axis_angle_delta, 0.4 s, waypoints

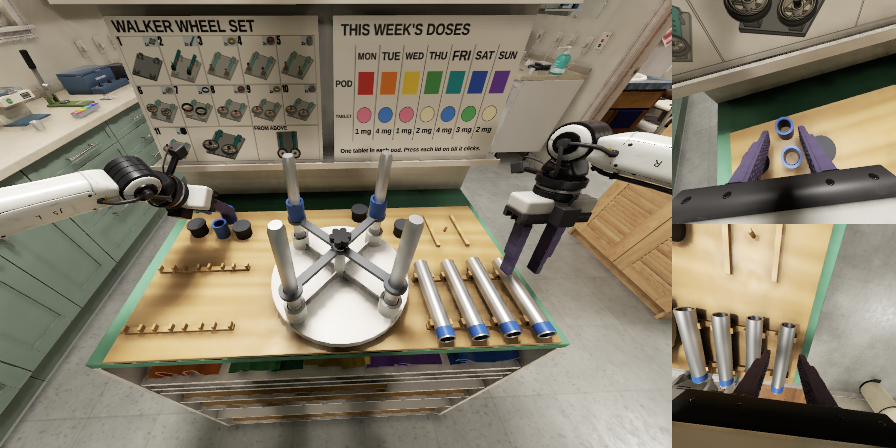R 437 -416 78, -26 0 -97, 0 -100 0, 50. L 664 293 72, 61 -10 -79, -16 -99 -1, 53. Base. Head -3 44. Camera 152 -4 499, 72 -3 -69, -5 -100 0

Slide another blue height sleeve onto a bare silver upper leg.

right position: 0.0 0.0 0.0
left position: 2.5 -0.5 -3.3; rotation: -0.95 -0.32 -0.02 0.6
base: 0.0 0.0 0.0
head: -0.1 -0.1
